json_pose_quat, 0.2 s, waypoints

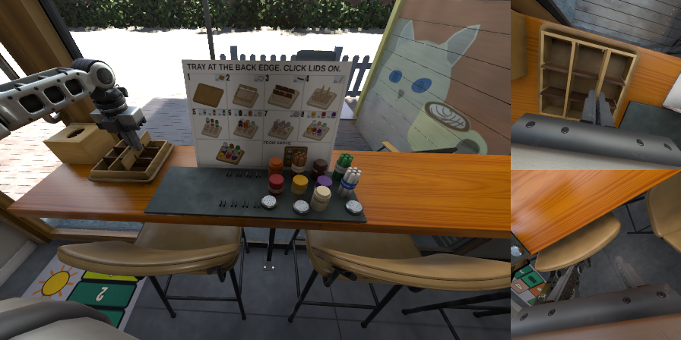R 422 -416 184, 0 0 -100, 0 -100 0, 70. L 461 517 70, 5 1 -100, 26 -97 0, 4. Base. Head 17 43. Camera 119 24 408, 70 22 -68, 29 -96 0
{"right": {"position": [0.422, -0.416, 0.184], "rotation": [0.000, -1.000, 0.001, 0.001], "gripper": 0.070}, "left": {"position": [0.461, 0.517, 0.070], "rotation": [0.004, -0.991, -0.129, -0.024], "gripper": 0.004}, "base": [0.000, 0.000, 0.000], "head": [0.299, 0.750]}

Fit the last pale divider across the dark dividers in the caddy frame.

{"left": {"position": [0.459, 0.516, 0.062], "gripper": 0.000}, "head": [0.296, 0.750]}
